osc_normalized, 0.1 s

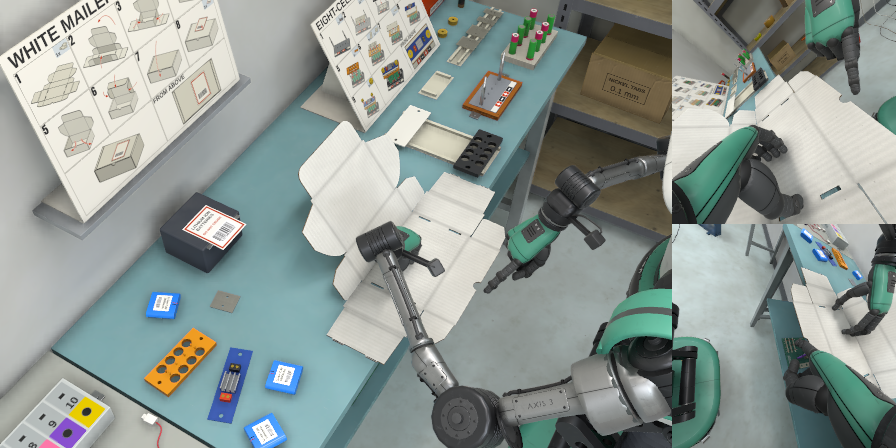R 306 -90 852, -17 -17 -97, 66 72 -24, 0, tips 26 83 87, 27 143 97, 5 40 64, -10 38 59, -21 38 55. L 525 49 868, 6 1 -100, -5 100 1, 62, tips 15 -8 124, 21 -84 125, 4 -86 125, -12 -87 122, -27 -88 110. Base. Camera 143 902 2062, 35 -56 -75, -85 -52 -1

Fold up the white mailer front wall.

[0.008, 0.047, -0.037, 0.001, 0.012, -0.011, 1.00, 0.000, 0.000, 0.000, 0.000, 0.000, 0.000, 0.000, 0.000, 0.000, 0.000, 0.000, 0.000, 0.000, 0.000, 0.000, 0.001, -0.001, -0.008, -0.012, -0.008, 0.001, -0.34, 0.000, 0.000, 0.000, 0.000, 0.000, 0.000, 0.000, 0.000, 0.000, 0.000, 0.000, 0.000, 0.000, 0.000, 0.000, 0.000, 0.000, 0.000]
